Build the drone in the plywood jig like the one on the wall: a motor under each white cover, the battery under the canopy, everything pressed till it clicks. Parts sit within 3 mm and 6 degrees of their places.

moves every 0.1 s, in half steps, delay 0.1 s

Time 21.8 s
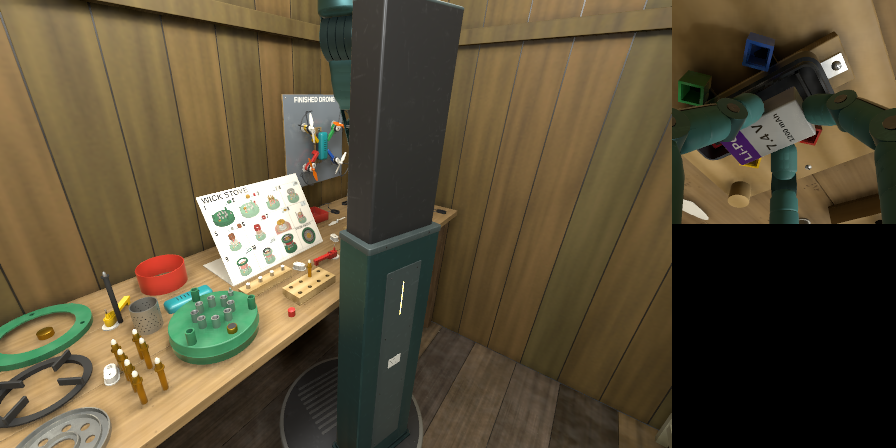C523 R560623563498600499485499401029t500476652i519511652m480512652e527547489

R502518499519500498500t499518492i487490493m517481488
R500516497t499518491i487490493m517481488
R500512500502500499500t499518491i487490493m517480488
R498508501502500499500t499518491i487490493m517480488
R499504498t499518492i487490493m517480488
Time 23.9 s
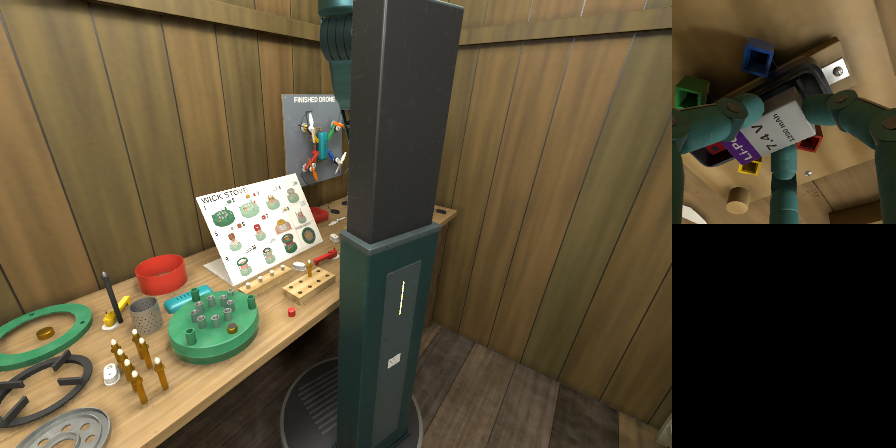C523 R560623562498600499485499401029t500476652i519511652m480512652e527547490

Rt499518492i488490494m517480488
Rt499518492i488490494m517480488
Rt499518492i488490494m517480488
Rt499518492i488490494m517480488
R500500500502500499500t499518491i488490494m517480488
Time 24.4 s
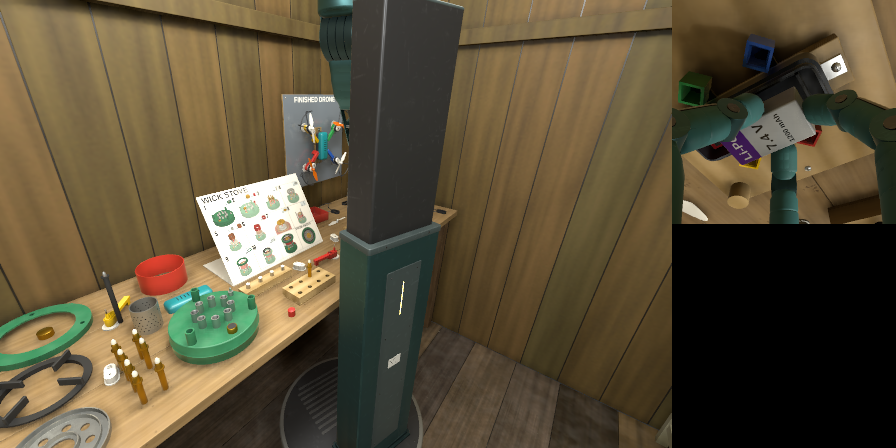C523 R560623562498600499485499401029t500476652i519511652m480512652e527547490

R500508500512500498500t499518491i488490494m517480488
R499516498519500498500t499518492i488490494m517480488
R498518497513500497500t499518492i488490494m518480488
R499514498t499518492i488490494m518480488
R500510500t499518492i488490494m518480488
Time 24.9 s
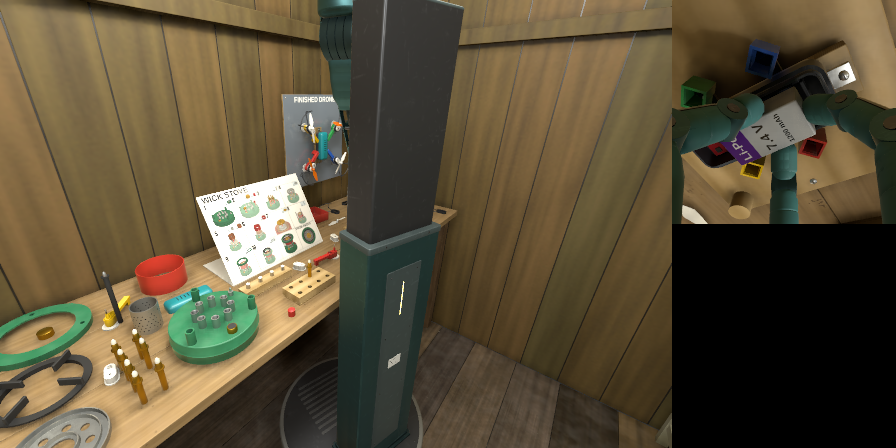C523 R560626563500600509485508402029t500476652i519511652m480512652e526549486

R501506502t499518492i488490494m517480489
R499504496t499518492i488490494m516481489
R500502490t499518492i488490494m516481489
R499504493494500502500t499518492i488490494m516481489
R498506497490500503500t499518492i488490494m516481490
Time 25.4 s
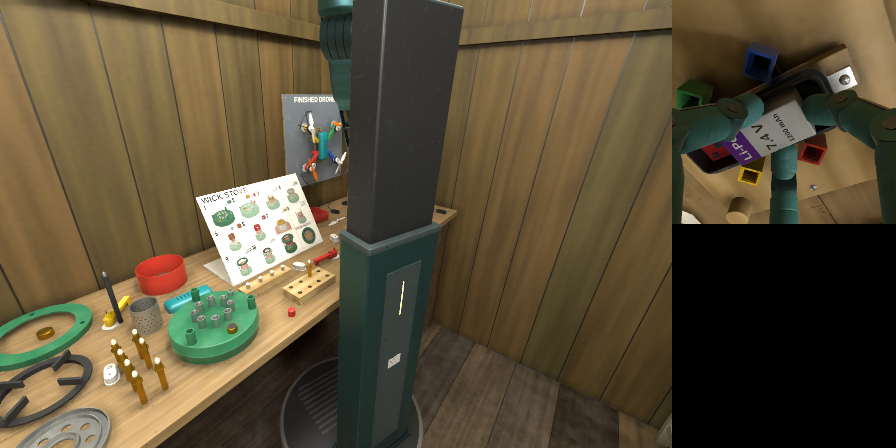C523 R560626562500600508485508402029t500476652i519511652m480511651e526549486

R498506501487500503500t499518492i488490494m516481490
R500506503486500501500t499518492i489490494m516481490
R498506501t499518491i489490494m516481489
R497506500496500501500t499518491i489490494m516481489
Rt499518492i489490494m516481489
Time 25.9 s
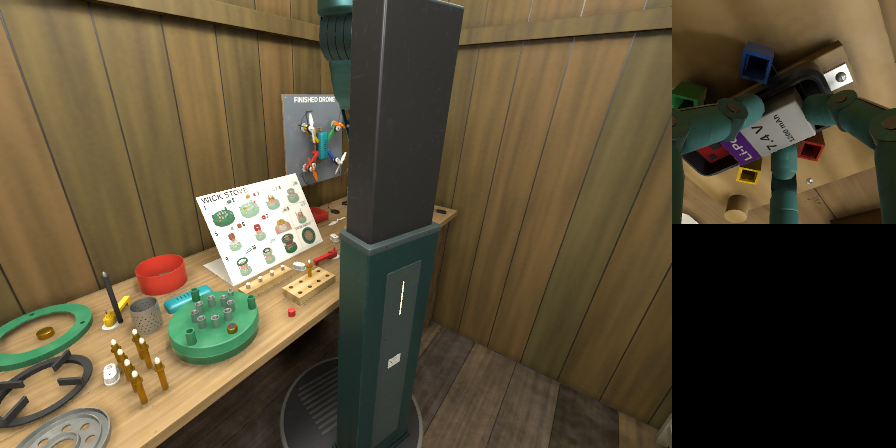C523 R560627562499600500485499401029t500476651i519511652m480512652e528546491

Rt499517492i489490494m516481489
R499504498t499517492i489490494m516481489
R499496498t499517492i489490494m516481489
R499486498t499517492i489490494m518480487
R500478500t499518492i489490494m518480488
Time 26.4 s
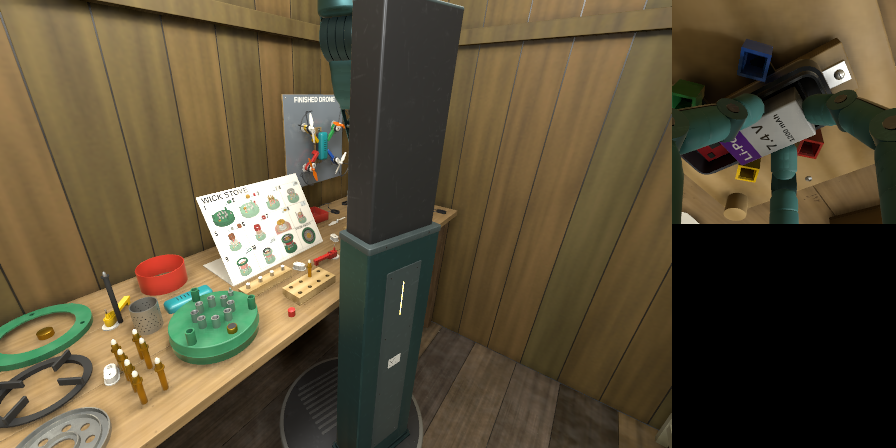C523 R560625562499600499485498401029t500476651i519511652m480512652e528547491

R500478500t499518492i489490494m518480488
R500486500t499518492i489490494m517481488
Rt499518492i489490494m517481488
Rt499518492i489490494m518480488
Rt499518492i489490494m518480488
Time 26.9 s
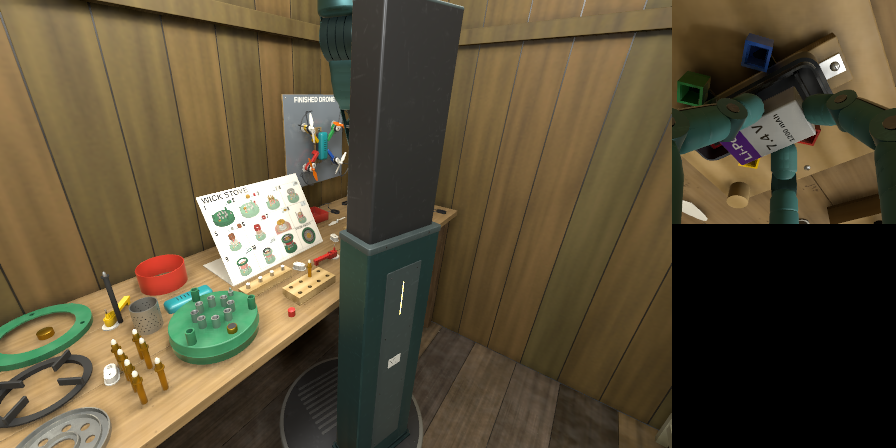C523 R560622562499600499485498401029t500476651i519511652m480512652e527547490

Rt499518492i489490494m518480488
Rt499518492i489490494m518480488
R500502500501500494500t499518492i489490494m517481488
R498510501499500483500t499518492i489490494m517481488
R496514501498500481500t499518492i489490494m518480488
R497514500t499518492i489490494m518480488
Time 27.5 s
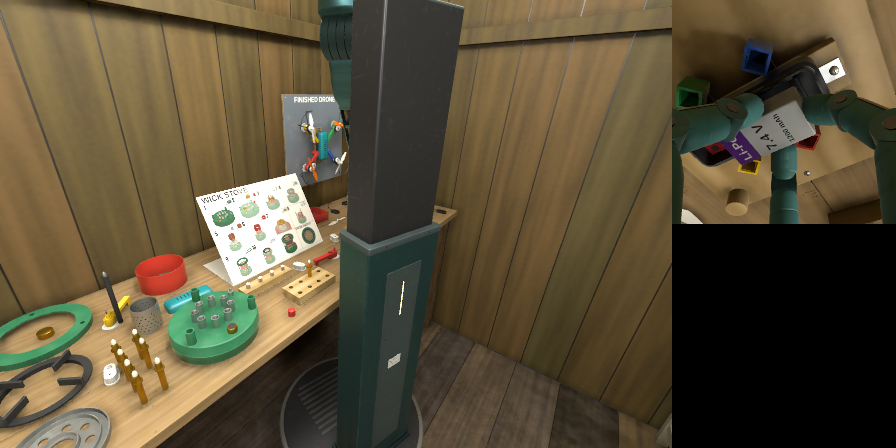C523 R560624563506600498485499401029t500476651i519511652m480512652e525548489

R499512498t499518492i489490494m518480488
R500508500t499518492i489490494m518481488
R497504500t499518492i489490494m517481488
R494502499t499518492i489490494m517481489
R493502498498500501500t499518492i489489494m518481488
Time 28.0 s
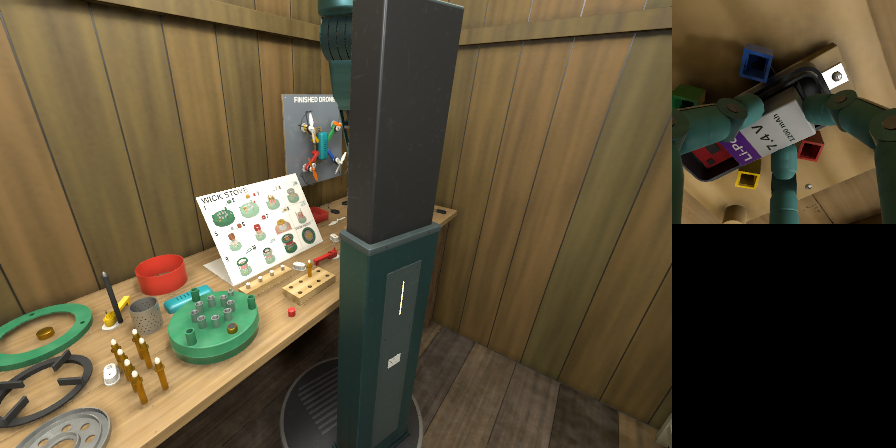C523 R560626563508600498484499401029t500476651i519511652m480512652e525548490

R497504500497500505500t499518492i489489494m518480488
R501504502498500507500t499518492i489489494m518480488
Rt499518492i489489494m516481489
R501502502500500503500t499518492i489489494m516481489
Rt499518492i489489494m516481489
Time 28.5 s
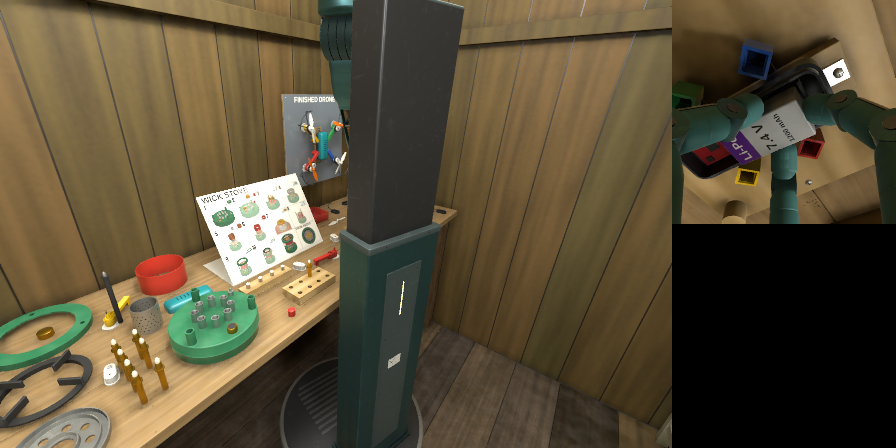C523 R559626562505600497484497401029t500476651i519511652m480511652e526547491

Rt499518492i489489494m516481489
Rt499518492i489489494m516481489
Rt499517492i489489494m516481489
Rt499509496i494494497m509491495
Rt500501500i499500500m501500500
Rt500499500i501500500m499500500
Rt500499500i501501500m499501500
Rt500498500i502501500m498501500
Rt500498500i502501500m498501500
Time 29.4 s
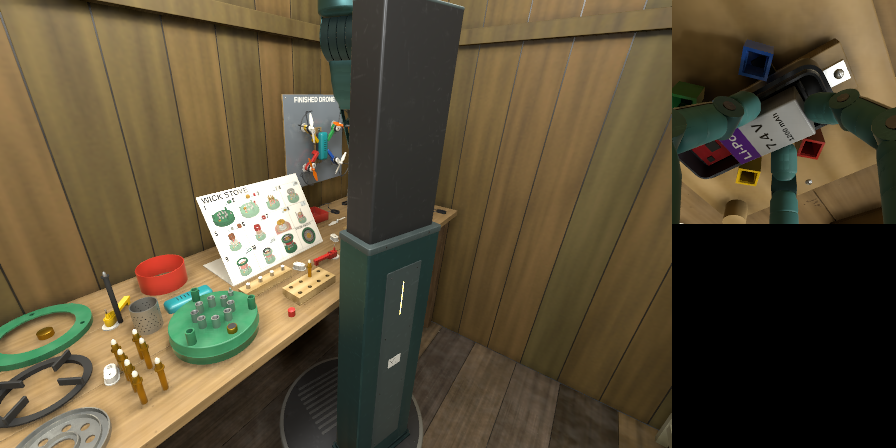C523 R560626563504600497484497401034t500473652i521512652m479512652e526547491

Rt500497499i503502499m496502500
Ri502501500
Rt500500499m496503501
Rt500501500m496502501
R499492498
R499476498
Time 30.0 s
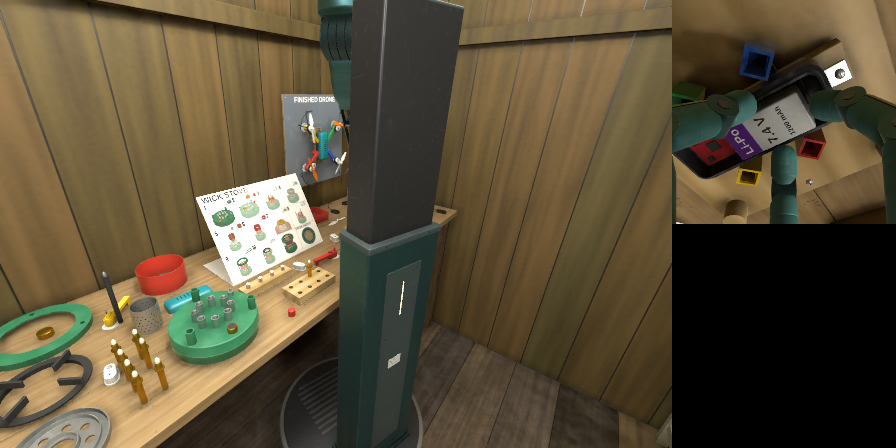C523 R559626562504600497484497401040t500472651i524514652m475515652e526547491

R495472504501500502500t500500501i502501500
R490486513505500506500t500499501
R488500514506500508500i502501500
Rt500499500
Rt500499500
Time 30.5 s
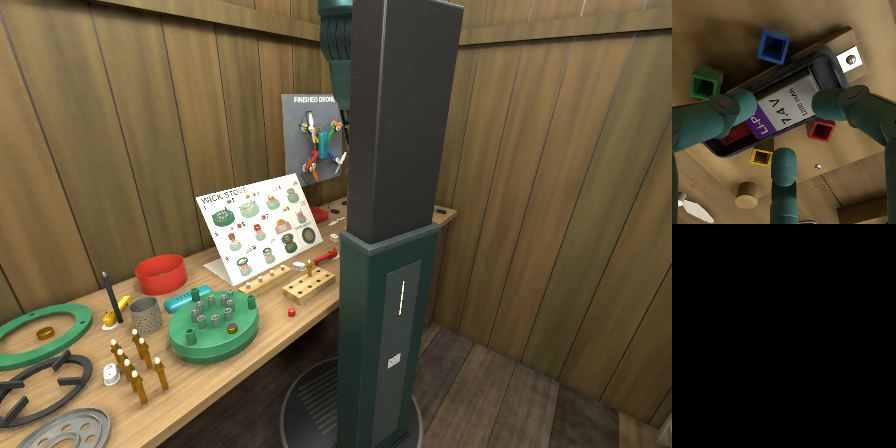C523 R557623565500600500484500401043t500471652i526515652m474515652e526547491

hold
Rt500505500i495497500m504498500
Rt500511500i490495500m508495500
Rt500511500i490494500m509495500
Rt500509500i494496500m509495500
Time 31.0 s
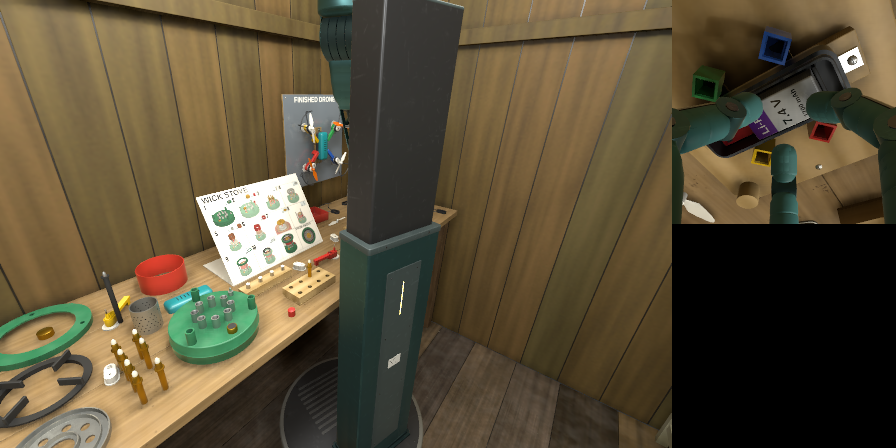C523 R557623565500600500484500401026t500480652i518511653m480512652e526547491

Ri495497500m504498500
Rt500503500m504498500
Ri497498499
Rt500505498i493496496m506496497
R500504500t500501500i499499500m501500500
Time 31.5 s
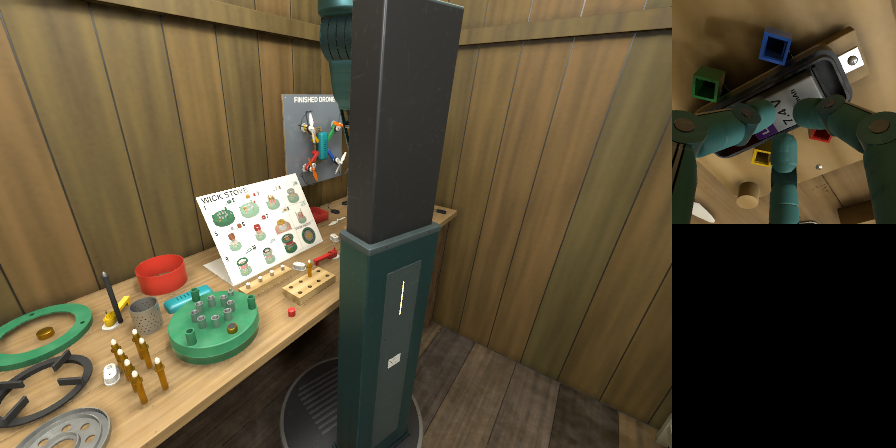C523 R557623565500600500484500401012t500486652i512507651m487508652e526547491

R500512500t500502499i496498499m503498499
R500520500t500498501i503502502m499501502
R500524500t500498501
R499524498
R499532496t500496502i504502502m498501502
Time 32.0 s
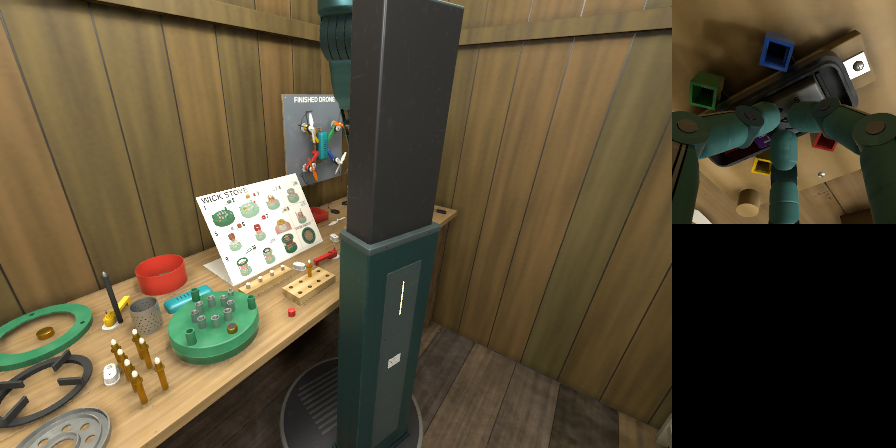C523 R557625565500600501484501401008t500488651i510506651m489507651e527546492

R500536497m497502502
Rt500495503i505503503
R499536496t500494503m496502503
Rt500493504i506503504m496502504
Rt500492504i506504504
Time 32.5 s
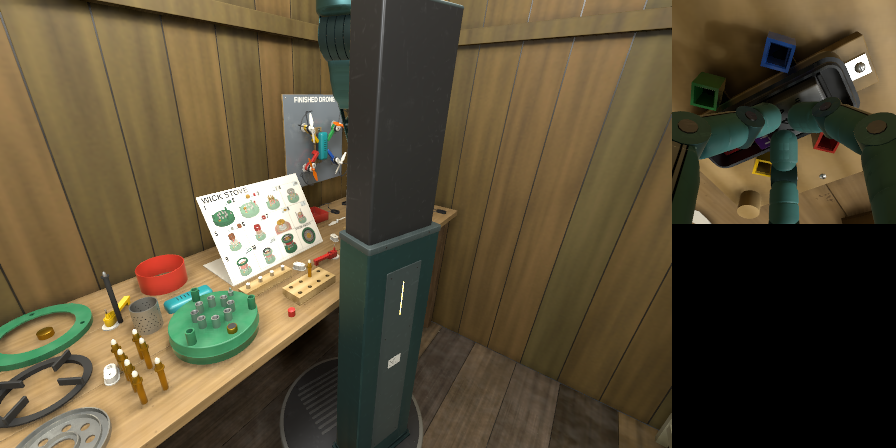C523 R558625565500600501484501401007t500489650i511506650m489507650e527546493

R499524496t500491504i507504504m495503504
R499502496t500490504i508504504m494503504
R499480496t500483504i514508504m488507504
R499460498t500481502i517510502m484509502
R498460497t500493499i507504499m492505499
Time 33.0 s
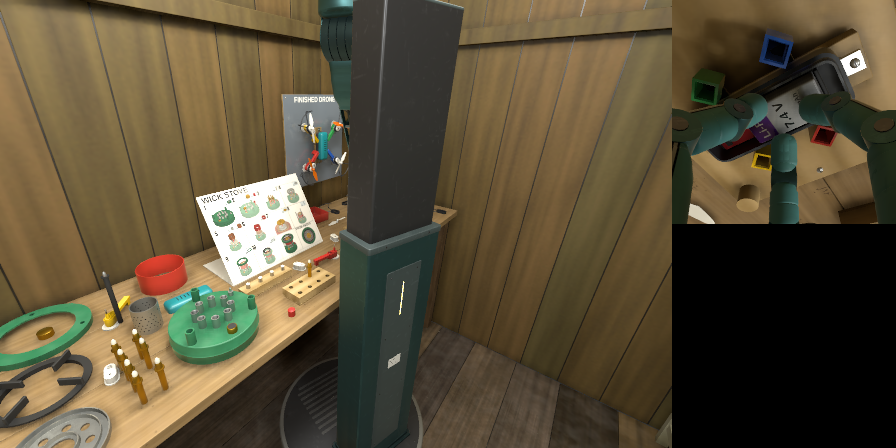C523 R558621565500600500484500401035t500472655i523513655m479512655e526548490

R498478494t500501498i500500498m499501498
Rt500505498i496498498
Rt500504499
hold
hold
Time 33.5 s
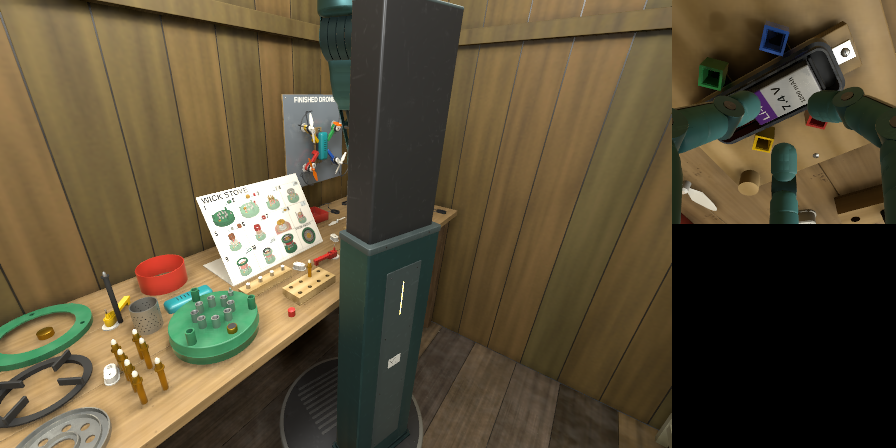C523 R557618565500600500484500401035t500474653i523513652m477513653e525548489

R493480501500498500500t500497500i502501500m498501500
R480456498500494500500t500491500i507504500m493504500
R462444497500490500500t500486500i512507500m488507500
R443440499500484500500t500484500i515509500m485508500
R422440495500478500500t500486500i513508500m487507500
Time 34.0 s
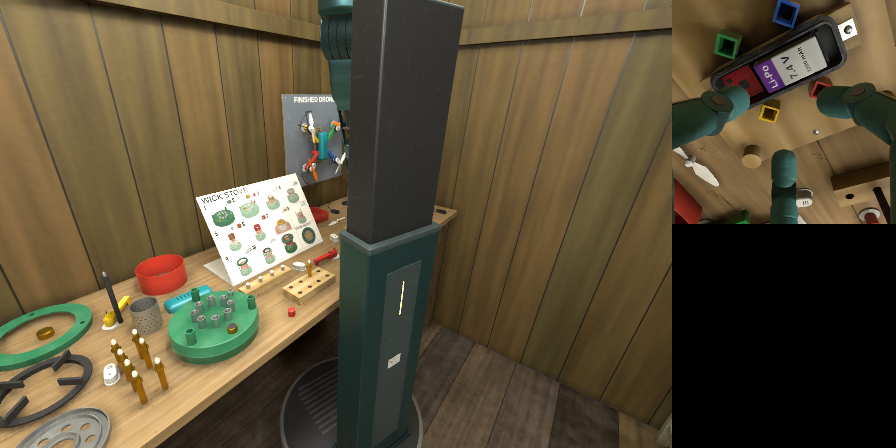C523 R550607564500600500492500400060t500461653i533519652m467519653e522550486

R406438488500474500500
R395442481498470501500
R390448475498468501500
R388454469498466501500
R389458463498464501500
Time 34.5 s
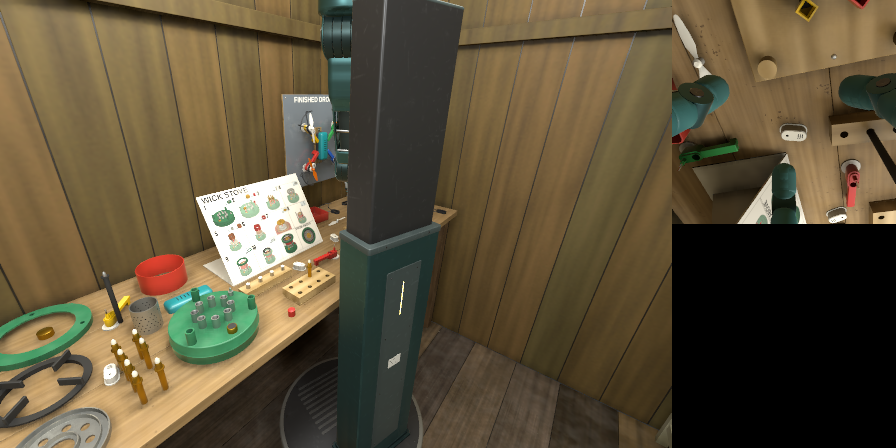C523 R521592559501600500520500402078t500452653i541524652m459524653e513553479

R390464455500462503500
R391468446500460503500
R394472441498458501500
R397474434498458501500
R402480427498456501500
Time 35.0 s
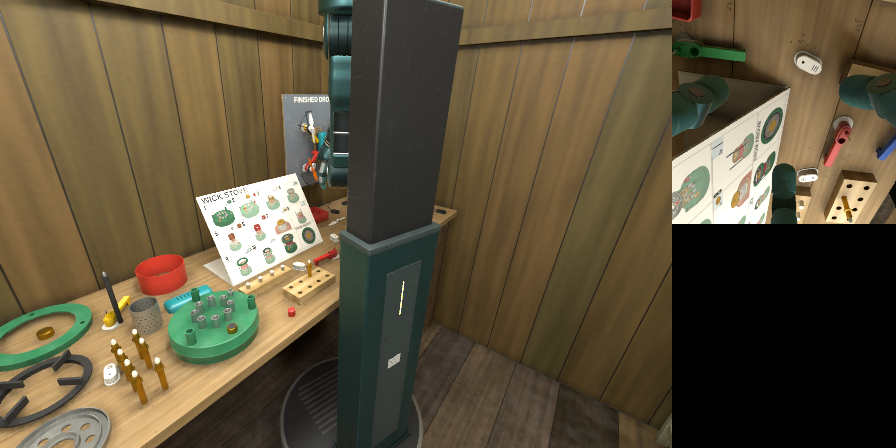C523 R492583543501600501555500417078t500452653i541524652m459524653e507555470

R405486422498454501500
R407490415498450501500
R411494410498448501500
R417498405498446501500
R423502400497444502500
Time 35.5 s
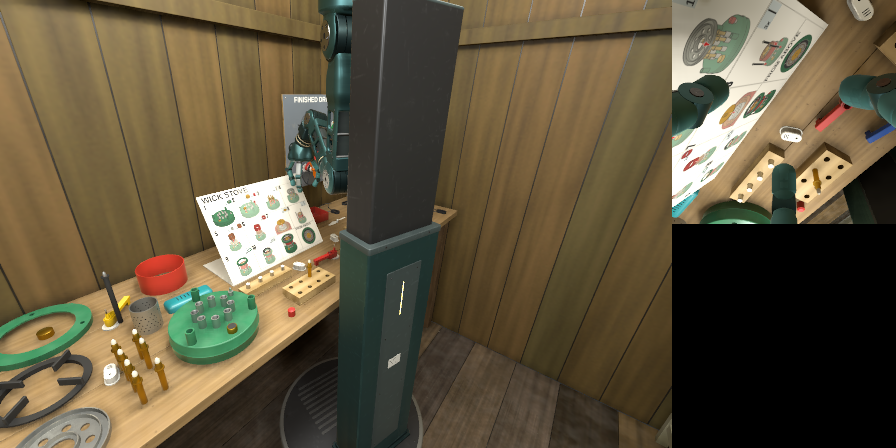C523 R468580520501600501587500451078t500452653i541524652m459524653e507556459

R429502398497442502500
R434502394498442501500
R440502389498440501500
R446502387498438501500
R455502388497438502500
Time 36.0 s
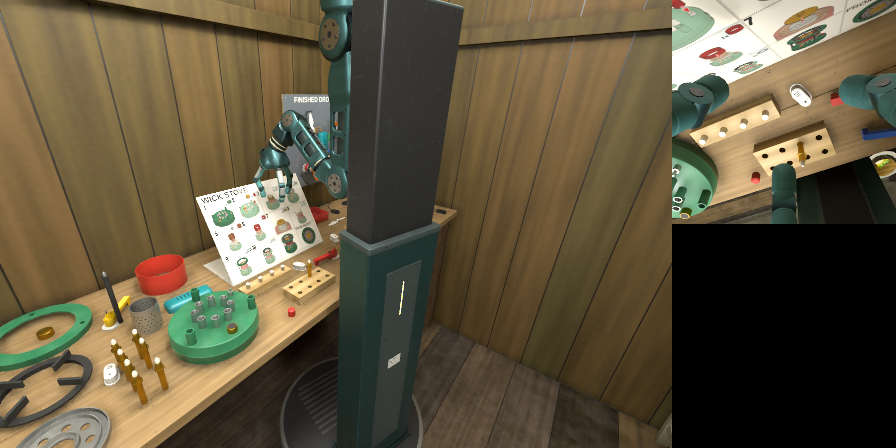C523 R451580490501600501600499505078t500452653i541524652m459524653e511556454

R461500390497438502500
R473502402497444500500
R483504414497454500500
R489508435498464501500
R493512452498474501500
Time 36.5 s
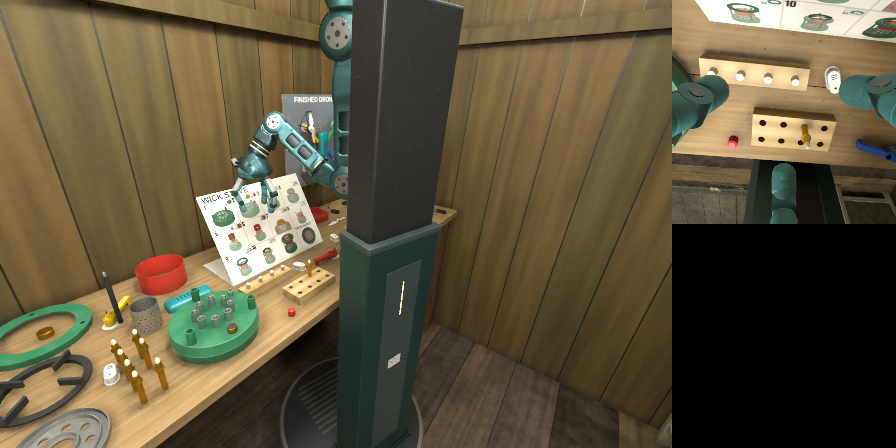C523 R444581465500600501586499550078t500452653i541524652m459524653e513556455

R497508474497486500500
hold
hold
hold
hold
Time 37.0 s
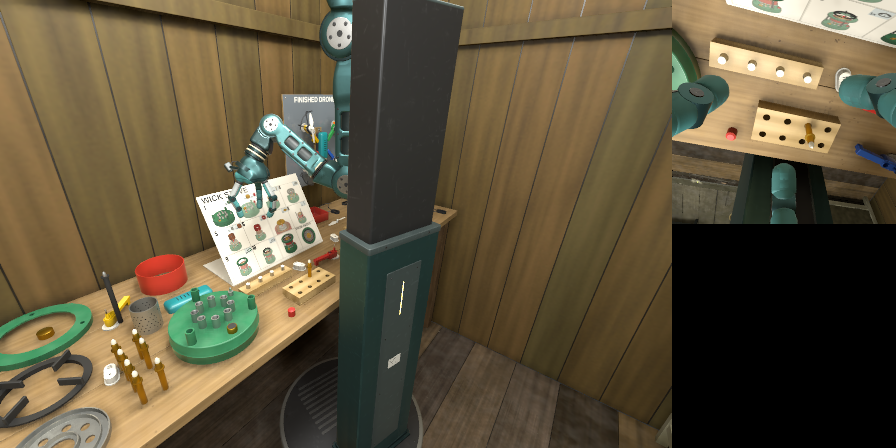C523 R444582462500600500583500556078t500452653i541524652m459524653e513556455

R499502498
R499508498e502508499
R500522500e502522499
R501536502e502536499
R500546500e504542499
R500552500e506542498
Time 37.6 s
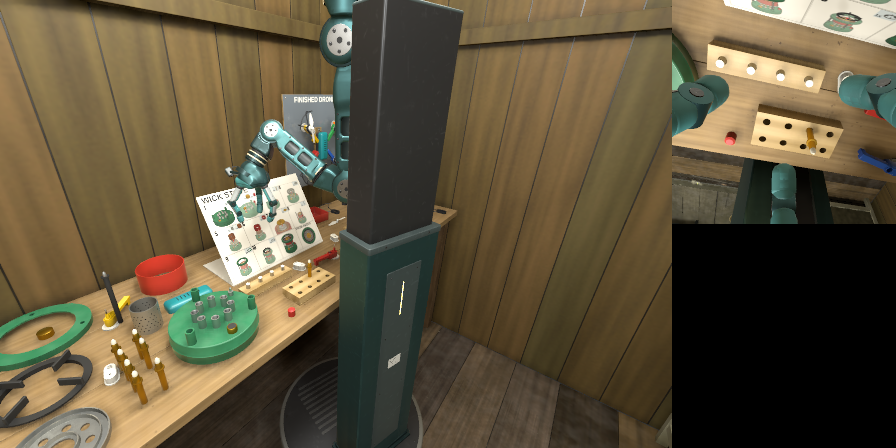C523 R444588462500600500583500555078t500452653i541524652m459524653e514563454

R500546500e504540499
R500538500e500540500
R500538500e500540500
R500538500e500540500
R500538500e500540500
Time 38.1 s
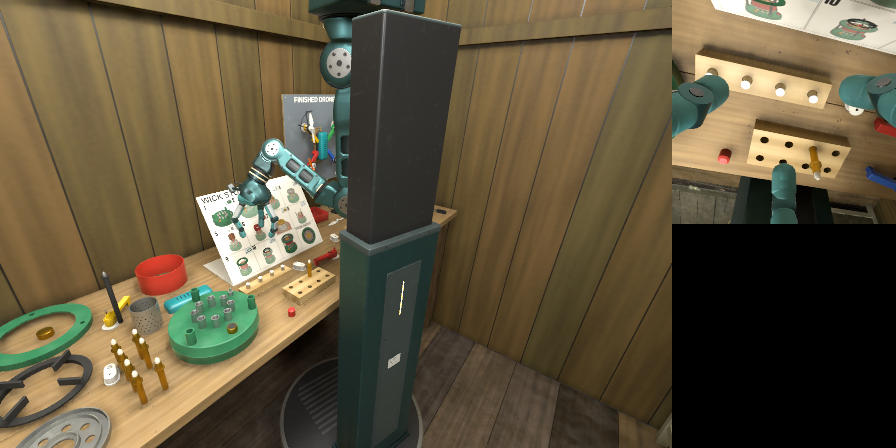C523 R444600462500600500583500555078t500452653i541524652m459524653e515574454

R500538500e500540500
R500538500e500540500
R500532500e496540501
R500520500e494534502
hold
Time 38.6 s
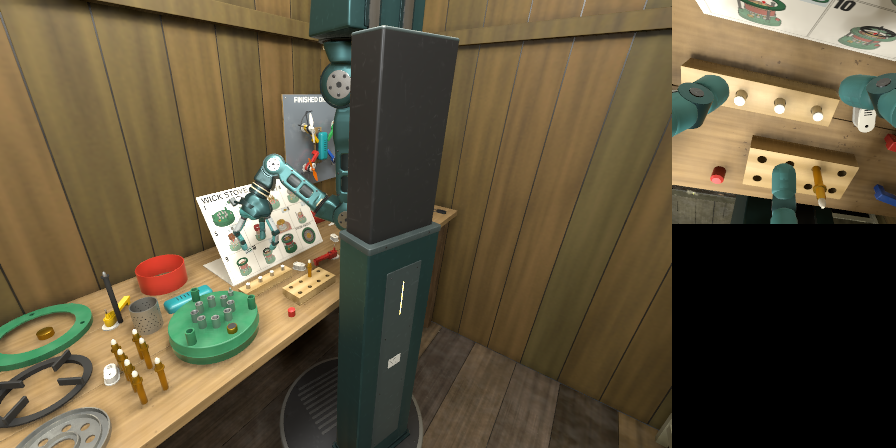C523 R444610462500600500583500555078t500452653i541524652m459524653e514584455

hold
R500500500
hold
hold
R496482498500498500500
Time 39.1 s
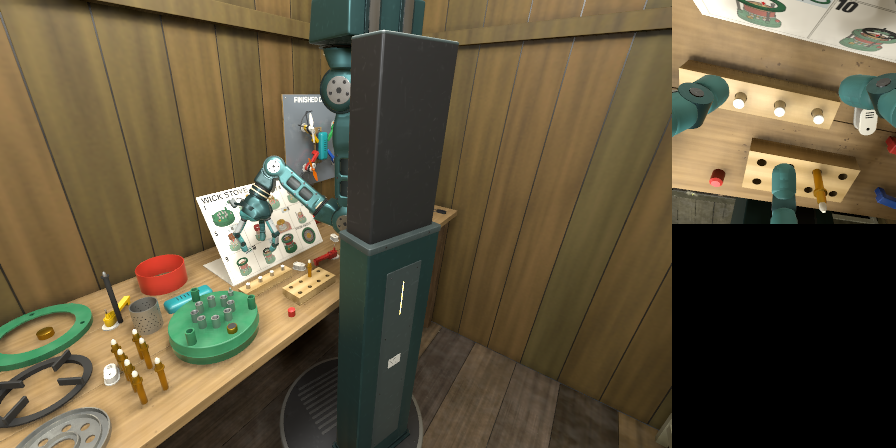C523 R444610462500600500583500555078t500452653i541524652m459524653e513584455

R488462492500494500500
R475450481500484500500
R458448470500476500500
R435460457500466500500
R418476445500460500500
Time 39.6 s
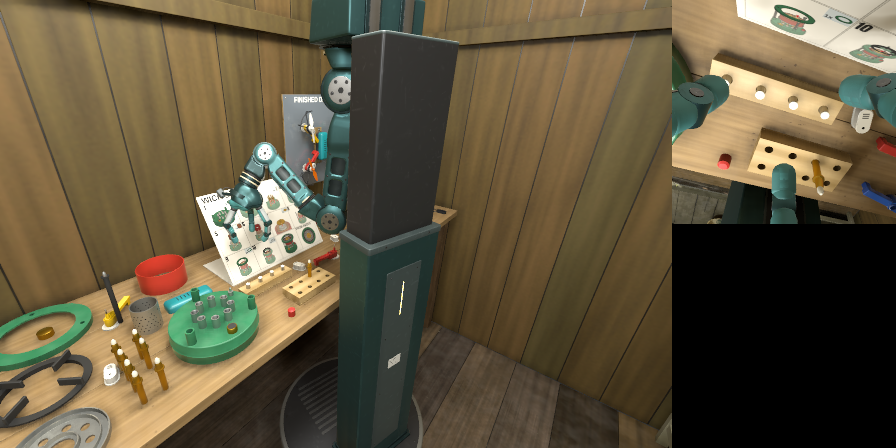C523 R434598455500600501572500570078t500452653i541524652m459524653e496584458

R411498436497458500500
R409520434497458500500
R412540437498460501500
R417554441500464503500
R426570449500470503500
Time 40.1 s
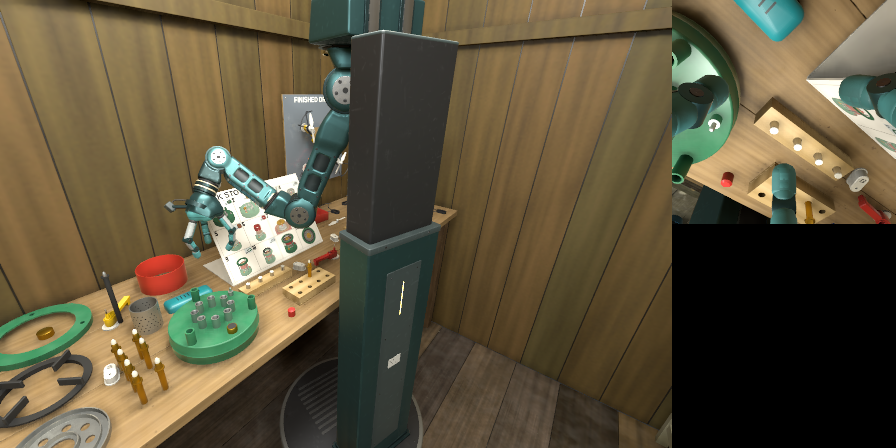C523 R410605438501600501540499592078t500452653i541524652m459524653e475578455

R436578459498476501500
R452580469498482501500
R468576479498488504500
R483564488498494504500
R492550496
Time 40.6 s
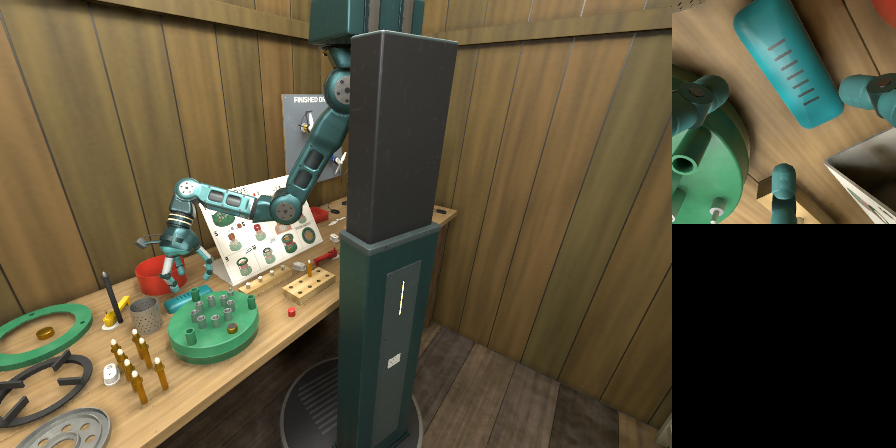C523 R398624430500600500525500597078t500452653i541524652m459524653e468575453

R497528500
R501510502500500500500
R501502502
hold
R498502501
R498512501
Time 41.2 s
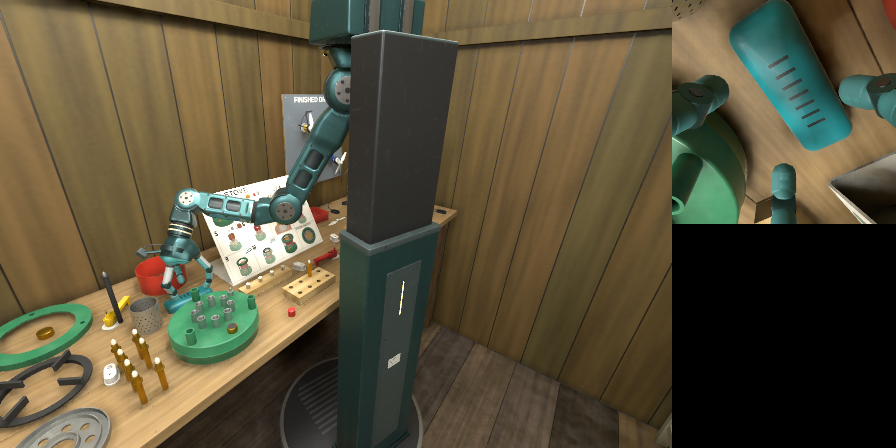C523 R398628429500600500525500597078t500452653i541524652m459524653e468574453

R498526501500498500500
R500534503
R500536503
R498534501
R500526500
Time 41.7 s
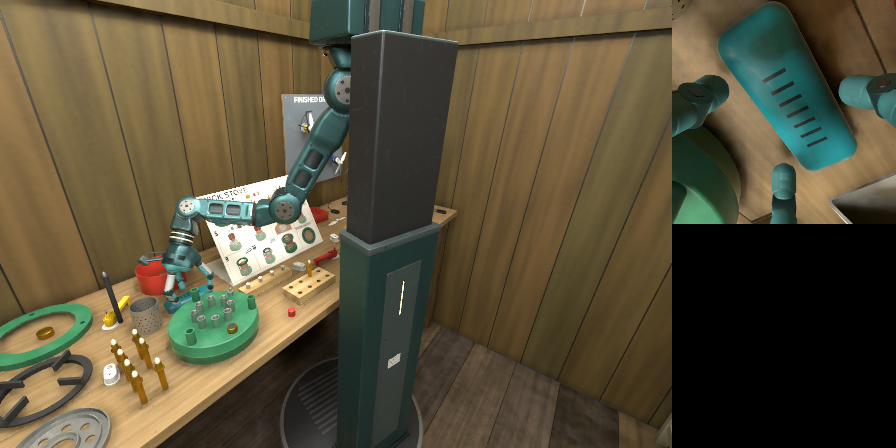C523 R398636430500600500524500597078t500452653i541524652m459524653e468574453

R500512500
hold
R500500500
Rt500503500i498499500m503499500
Rt500505500i496498500m504497500
Rt500505500
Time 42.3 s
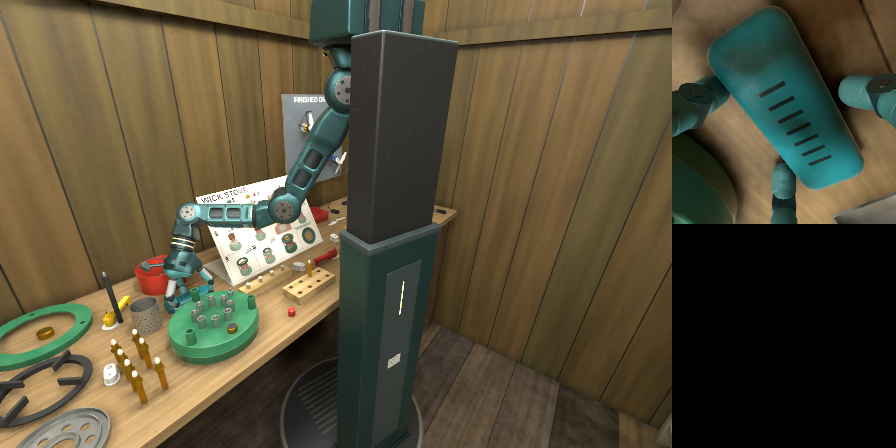C523 R398639430500600500524500597074t500455653i540523652m461523653e467574453

Rt500505500i496498500m505497500
Rt500505500i496498500m505497500
Rt500505500i499500500m505497500
Rt500499500m505497500
Rt500499500m505497500
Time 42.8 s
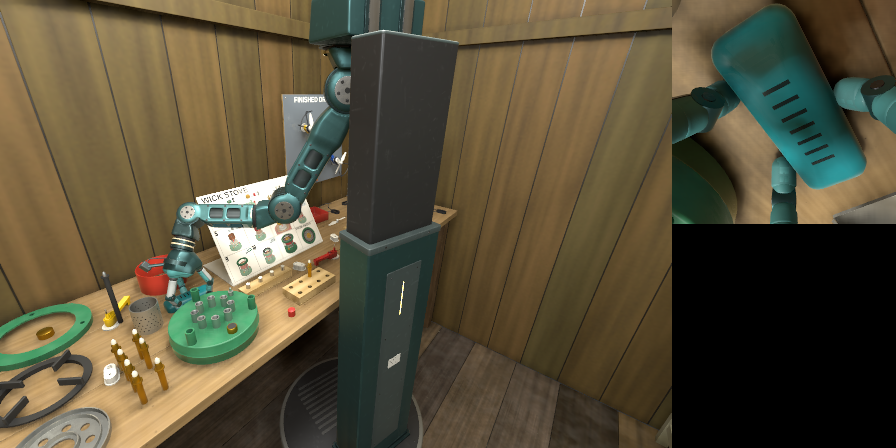C523 R398639430500600500524500597066t500459653i539522653m467519653e468574453

Rt500503499i498499499m502499499
Rt500507499i493496499m506496498
hold
hold
hold
R502484503498500504500t500503499
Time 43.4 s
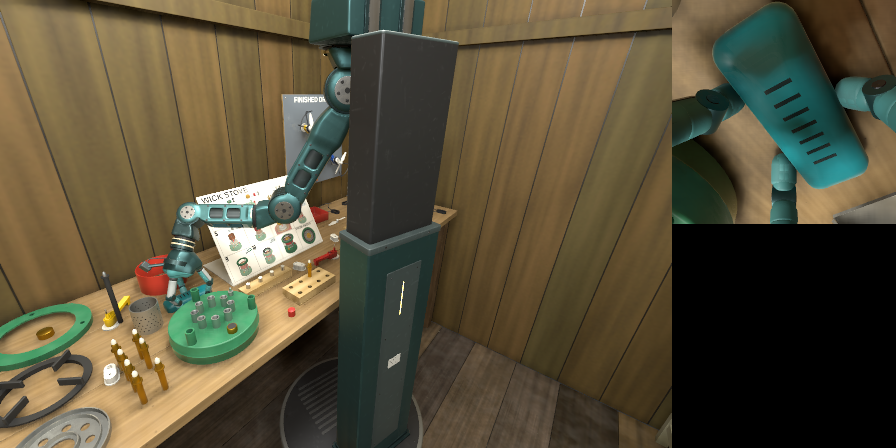C523 R398639430500600500524500597061t500463652i539522652m469518652e468574453

R507466505498500507500
R514446512494502512500
R522432515490504516500
R528418519488504514500
R526410520489504512500
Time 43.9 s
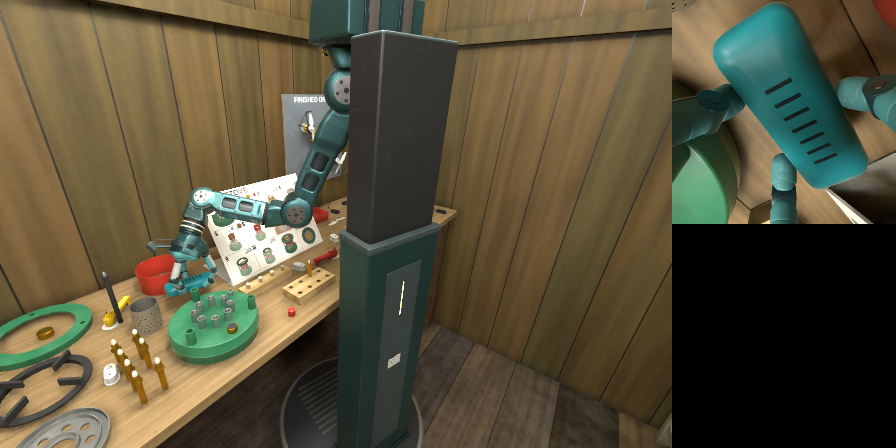C523 R402623433488599493526510596061t500464652i539522653m469518652e478579456

R523420520492504509500
R519434518494502505500
R518444519494504505500
R516452520495504504500
R517456525495506504500
